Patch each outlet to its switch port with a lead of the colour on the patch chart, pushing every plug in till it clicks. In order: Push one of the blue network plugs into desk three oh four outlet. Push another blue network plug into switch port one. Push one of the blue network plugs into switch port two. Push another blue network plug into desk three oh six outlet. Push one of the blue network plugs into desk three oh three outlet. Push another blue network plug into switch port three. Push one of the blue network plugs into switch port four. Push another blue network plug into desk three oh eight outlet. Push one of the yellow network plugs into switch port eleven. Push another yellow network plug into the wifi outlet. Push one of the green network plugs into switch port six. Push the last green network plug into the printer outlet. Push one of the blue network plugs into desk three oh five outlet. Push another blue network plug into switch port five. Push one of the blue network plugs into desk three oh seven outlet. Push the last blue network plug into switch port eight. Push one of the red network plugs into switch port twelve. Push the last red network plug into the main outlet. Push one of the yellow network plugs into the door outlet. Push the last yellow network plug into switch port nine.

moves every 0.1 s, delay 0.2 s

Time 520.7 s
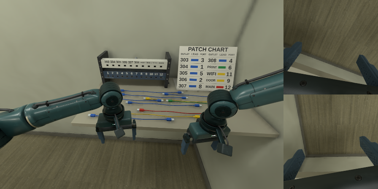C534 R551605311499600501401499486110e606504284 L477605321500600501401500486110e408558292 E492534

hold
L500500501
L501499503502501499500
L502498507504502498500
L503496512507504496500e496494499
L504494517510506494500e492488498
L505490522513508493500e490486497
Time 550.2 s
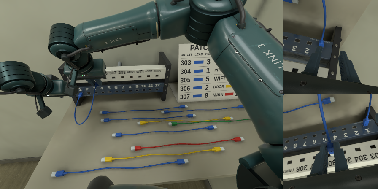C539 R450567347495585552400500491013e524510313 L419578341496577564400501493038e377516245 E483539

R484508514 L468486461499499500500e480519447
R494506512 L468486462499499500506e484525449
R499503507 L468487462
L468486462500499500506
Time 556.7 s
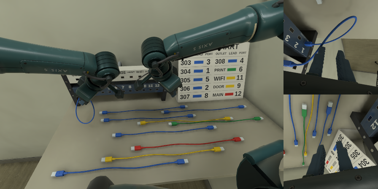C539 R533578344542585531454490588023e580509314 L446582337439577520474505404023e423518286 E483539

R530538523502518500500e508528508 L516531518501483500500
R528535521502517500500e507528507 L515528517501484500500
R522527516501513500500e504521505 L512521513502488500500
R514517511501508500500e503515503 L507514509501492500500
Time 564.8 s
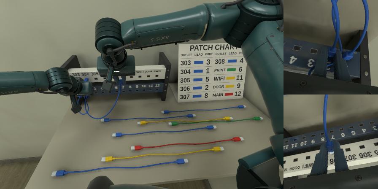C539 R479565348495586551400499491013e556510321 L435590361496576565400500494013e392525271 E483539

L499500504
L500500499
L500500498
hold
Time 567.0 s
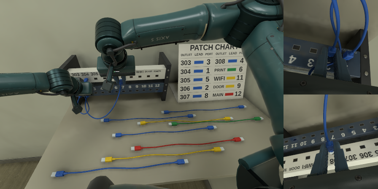C539 R479565348495586551400499491013e557510320 L435590360494575566400500492013e391525270 E483539

L500500501500500500500
L500500504501500500500
L499500509
L499500514501500500500
L499500515
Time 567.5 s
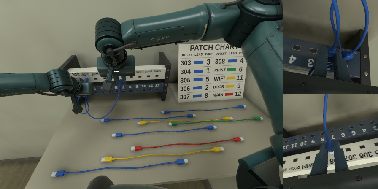C539 R479565348495586551400499491013e556510320 L435590361494574567400500492013e392525271 E483539

L499500512
L499500505
L499500498e497496496
L500500497e497496496
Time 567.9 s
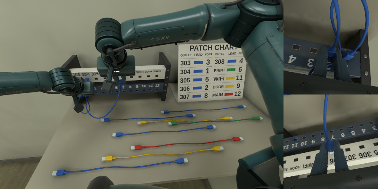C539 R479565348495586551400499491013e557510321 L435590362493575566400500491013e392525271 E483539

Le499499499
hold
hold
L500500501500500500500
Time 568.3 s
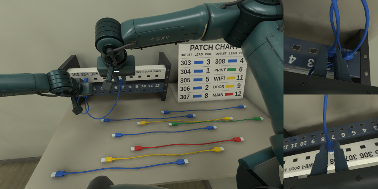C539 R479565348495586551400499491013e557510320 L435590360494574567400500491013e392524270 E483539

L500500504
L499500510501500500500
L498500516
L498500517
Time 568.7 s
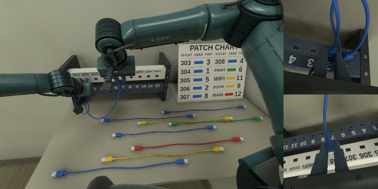C539 R479565348495586551400499491013e556510321 L435590361493574567400499491013e392525271 E483539

L498500514
L499500506
L499500498
L500500497
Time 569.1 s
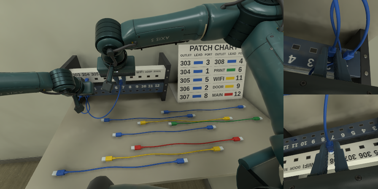C539 R479565348495586551400499491013e556510321 L435590361493574566400499490013e393525271 E483539

hold
hold
hold
L500499499500500500510
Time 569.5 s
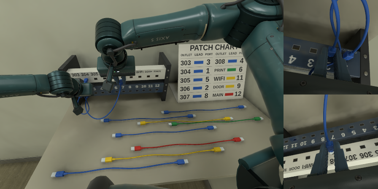C539 R479565348495586551400499491013e557510320 L435590360493573568400499491013e392525270 E483539

L500499499500500500506
hold
hold
L500501500
L500501499499501500500
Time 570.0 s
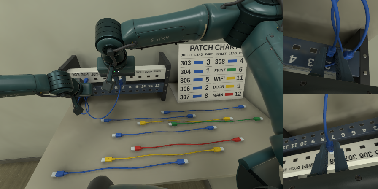C539 R479565348495586551400499491013e557510320 L435590360493573568400499491019e392525270 E483539

L500500498498501500500
L500500498498501500500
L501500497497501500500
L501500497
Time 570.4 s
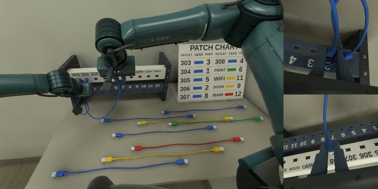C539 R479565348495586551400499491013e557510320 L435590359494574566400499492019e391524269 E483539

L501500498498501499500
L500500499
hold
hold
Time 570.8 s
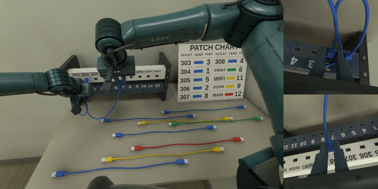C539 R479565348495586551400499491013e557510320 L435590358496576564400500493019e391524269 E483539

L500500500500500501488
hold
L500500500500500500500
hold
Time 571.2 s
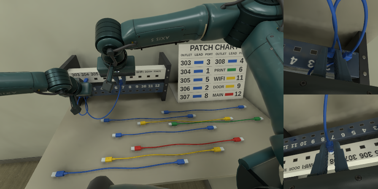C539 R479565348495586551400499491013e557510320 L435590358495576564400499493013e391524269 E483539

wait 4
L501500501
hold
hold
L500501503
L500501506
L500501510
L499501513
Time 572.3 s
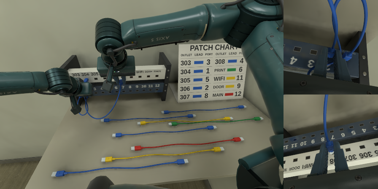C539 R479565348495586551400499491013e556510320 L435590359495577564400500493013e392524270 E483539

L499501512
hold
L499501506
L500501501
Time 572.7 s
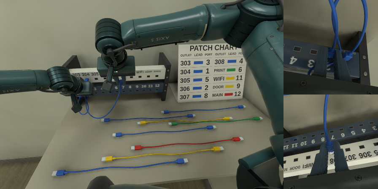C539 R479565349495586551400499491013e556510321 L435590360495578563400499493013e393524271 E483539

L500501500
hold
hold
hold
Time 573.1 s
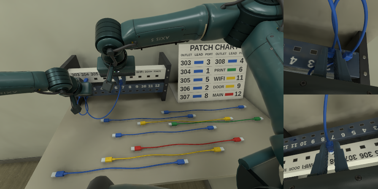C539 R479565348495586551400499491013e557510320 L435590359495577564400500493013e392524269 E483539

L500500503
L500500506
L499500510
L499500515
hold
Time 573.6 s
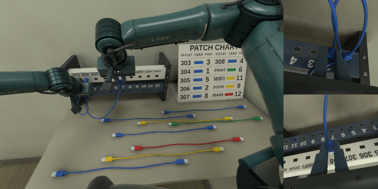C539 R479565348495586551400499491013e557510320 L435590359495577563400500493013e392524271 E483539

hold
L499501512
hold
hold
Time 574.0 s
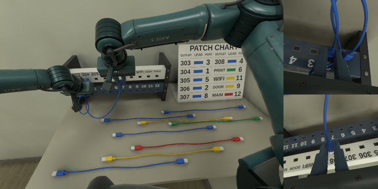C539 R479565348495586551400499491013e557510321 L435590361495578562400499493013e393524272 E483539

hold
L500501504
L500501497
L500500496
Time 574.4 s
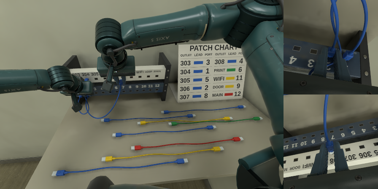C539 R479565348495586551400499491013e557510320 L435590360495578563400499493013e393524271 E483539

L501500496
hold
hold
L501500496500500500510
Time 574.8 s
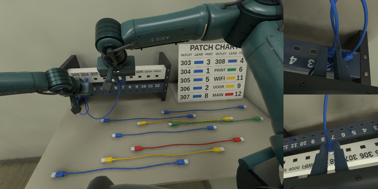C539 R479565348495586551400499491013e557510320 L435590359495576565400500493013e391524269 E483539

hold
hold
hold
L499500500
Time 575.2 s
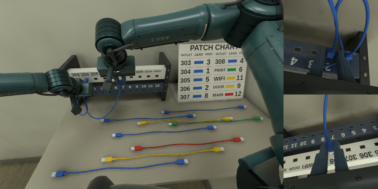C539 R479565348495586551400499491013e557510320 L435590359495576565400500493023e391524269 E483539

L500497497
L501491492
L501483485500499500500
L500475480500498500500
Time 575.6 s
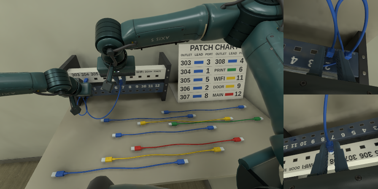C539 R479565348495586551400499491013e557510320 L436589357495576565400500493023e390523268 E483539

L500467475500495500500e495478484
R499500500 L498462473500491500500e497474483
R494501500 L494462472499488500500
R487502500 L488467471499486500500
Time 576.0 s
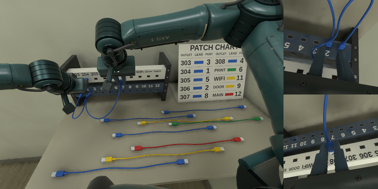C539 R479565348495586551400499491013e556510320 L435576347491576565401500486023e388515261 E483539

R476504501 L478481469499485500500
R467505502 L468493467500485500500
R463507503 L461503465500485500500
R466508505 L459506465500486500500
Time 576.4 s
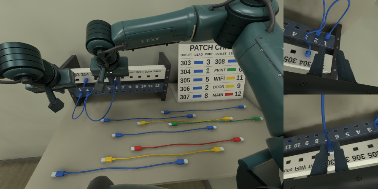C539 R470567349495586550400499491013e547511320 L427567334478576561406500467023e383510252 E483539

R475509510501500501500 L460507467499486501500e482507468
R485509513 L463507470499487501500e485507470
R493507513 L472506477500490500500e489507477
R498505510 L482504484500493500500
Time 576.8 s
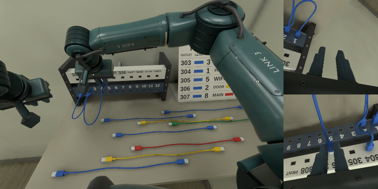C539 R459570352495586551400499492013e537515320 L411569320467576555414500449023e376513239 E483539

L491501492
hold
hold
R500500500
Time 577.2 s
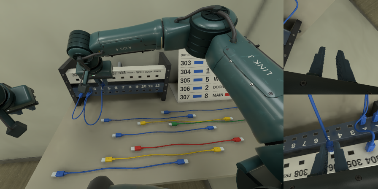C539 R459572355494586551400499491013e536516320 L406570316463576553417500444023e374515234 E483539

R500500501
R500499505498501500500
R499498509496502500500
R499499509
R499500508
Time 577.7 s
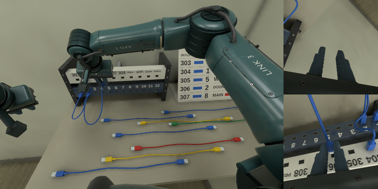C539 R459571357495587549400498493013e535517320 L406570316463576553417500444023e374515234 E483539

R499500508
R499500508
R499500511
R499500515
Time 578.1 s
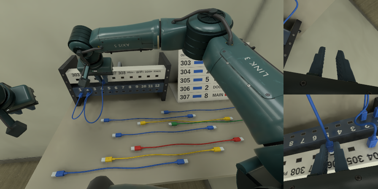C539 R458571359496588547400499493013e534518321 L406570316463576553417500444023e374515235 E483539

R498500519 L499502502
R498500522
R498503519
R499504515
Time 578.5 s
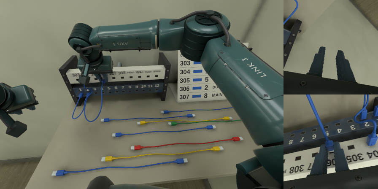C539 R458570361496589545400499493013e533518321 L406570317463576554417500444023e373515236 E483539

R500505508
R500505503
R500505502
R500504502
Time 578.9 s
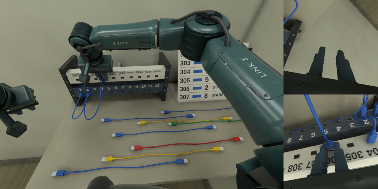C539 R458570361495588547400498493013e534518321 L406570316463576553417500444023e374515235 E483539

hold
hold
R500501501
R500500500500500500510
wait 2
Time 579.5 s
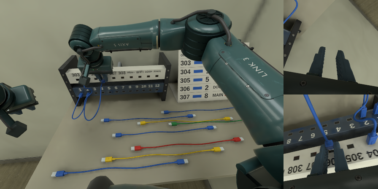C539 R458571361495588548400498493013e534518320 L406570316463576553417500444023e374515235 E483539

hold
hold
hold
R500501499501500500500
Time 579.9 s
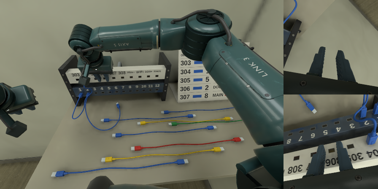C539 R458571361495588548400498493023e534518320 L406570316463576553417500444023e374515234 E483539

R500501497502500500500
R500501496503499499500
R500501496503499499500
R500502496503499499500
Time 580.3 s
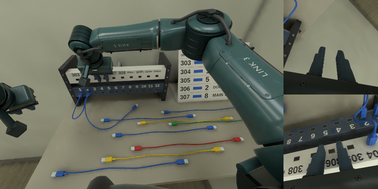C539 R458571360495587549400498493023e534517320 L406570316463576553417500444023e374515234 E483539

R500502496
hold
hold
hold
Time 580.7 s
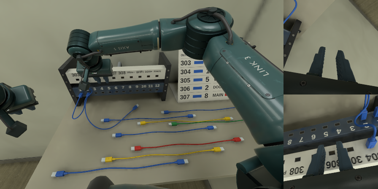C539 R458572358495585552400500492023e534517320 L406570316463576553417500444023e374515234 E483539

R500500500501500500484
hold
R500500500500500500500
hold
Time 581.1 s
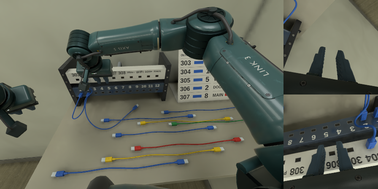C539 R458572358496585553400500492017e534517320 L406570316463576553417500444023e374515234 E483539

hold
hold
hold
hold
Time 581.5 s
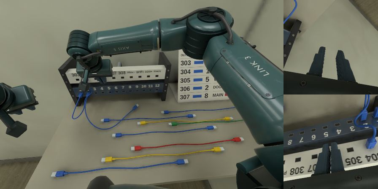C539 R458572358496585553400500492004e534517320 L406570316463576553417500444023e374515234 E483539

R500500507
R500500514
R500500516
R499500513500499500500
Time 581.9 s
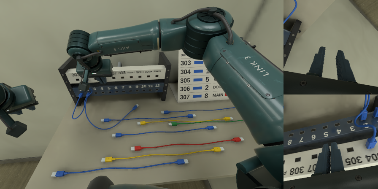C539 R458571360496585553400500492004e534517320 L406570316463576553417500444023e374515235 E483539

R499500508
R499500507
R500500501
R501500495
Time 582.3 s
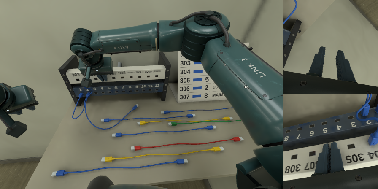C539 R458572363495586552400500491003e533518321 L406570316463576554417500444023e373515235 E483539

R500500493
R500499495
hold
hold
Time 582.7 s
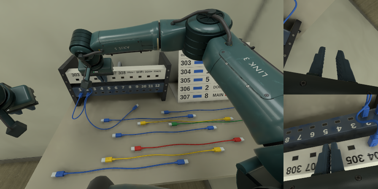C539 R458572361495585553400500491004e534517320 L406570316463576553417500444023e374515234 E483539

R501495495500500500508 L494500498
R502489488500500500521 L486500495
R502484476e504484494 L475500492
R504483467500501500508 L469500490
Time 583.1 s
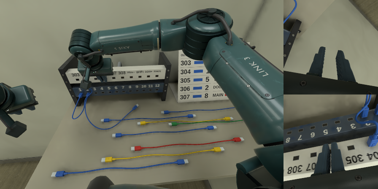C539 R458570359495585553400500491013e535516320 L404570316463576553417499444023e372517232 E483539

R510489462500502500500 L472500491
R518497462501505501500 L481500494
R529506468501508503500 L491500498
R539511476502512504500 L497500499
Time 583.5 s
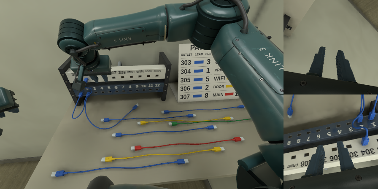C539 R461564346496585553400500493026e539509318 L393570312463576554417500444023e369522222 E483539

R545515481502514504500
R546516483503515504500 L500500500
R545517486503515503500
R540519492503515503500
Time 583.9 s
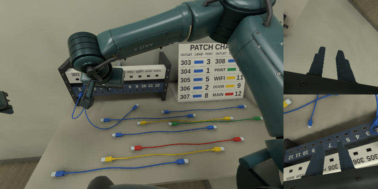C539 R477569336500582557401494509026e550507319 L391570312463576553417500444023e369523221 E483539

R528525504503515503500
R515531516504515503500
R505536526504516503500
R499538531504515503500
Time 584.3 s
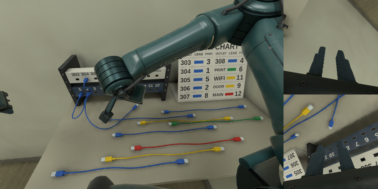C539 R491578335509580560405488530026e554512321 L391570312463576553417499444023e369523221 E483539

R496538532504514503500e481524508
R496535530504513502500e480522506
R497526523504510502500
R498517515503506501500
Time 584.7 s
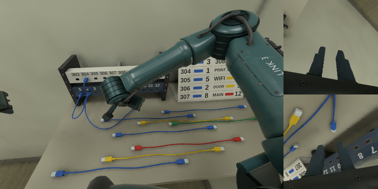C539 R491594347519577561414483549026e547522324 L391570312463576553417499444023e369523221 E483539

R499508507501503501500
hold
hold
hold
